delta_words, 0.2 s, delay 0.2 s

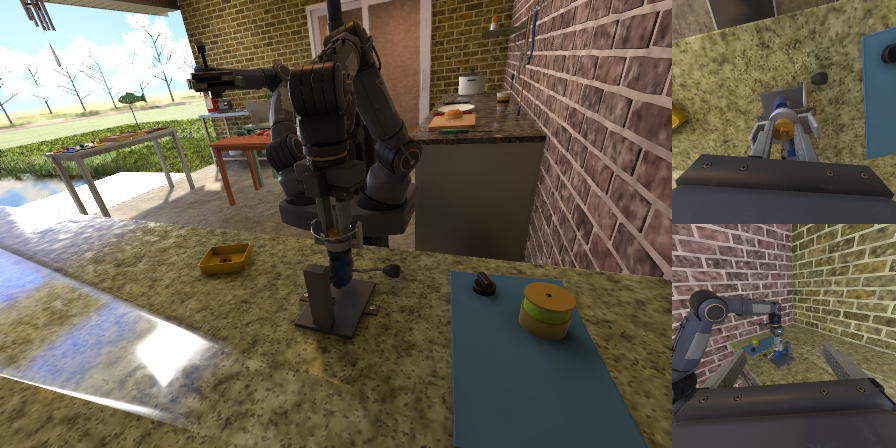R -309 -7 879, 47 9 -88, -88 -4 -48, 110. L -27 245 468, 0 100 0, 78 0 -62, 28. Base. Camera 385, -5 45 89, 99 11 0

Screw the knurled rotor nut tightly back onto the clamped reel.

R right 0 tipaway 0 L right 0 cw 43 close 28 B500500500
